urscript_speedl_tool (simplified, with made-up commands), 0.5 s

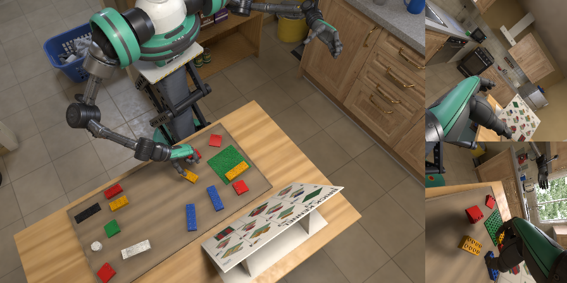R -120 1035 498, 36 87 -34, 67 1 74, 35, tips 14 13 124, 15 81 125, 6 43 74, -10 40 66, -22 39 59. L 373 825 881, -43 2 -90, -90 -2 43, 96, tips 15 12 123, 21 -106 124, 4 -106 125, -13 -107 122, -28 -104 102. Base. Camera 2014, -3 86 50, 100 4 0

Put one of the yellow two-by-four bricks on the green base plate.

right: speedl(in_tool([0.044, -0.020, 0.040, -0.16, -0.18, -0.25]), a=5)
right: rq_move(162)
right: set_thumb([0.000, 0.000, 0.000])
right: set_index([0.000, 0.000, 0.000])
right: set_middle([0.000, 0.000, 0.000])
right: set_ring([0.000, 0.000, 0.000])
right: set_little([0.000, 0.000, 0.000])
left: speedl(in_tool([0.000, 0.000, 0.000, 0.00, 0.00, 0.00]), a=5)
left: rq_move(0)
left: set_thumb([0.000, 0.000, 0.000])
left: set_index([0.000, 0.000, 0.000])
left: set_middle([0.000, 0.000, 0.000])
left: set_ring([0.000, 0.000, 0.000])
left: set_little([0.000, 0.000, 0.000])
set_base([0.000, 0.000, 0.000])
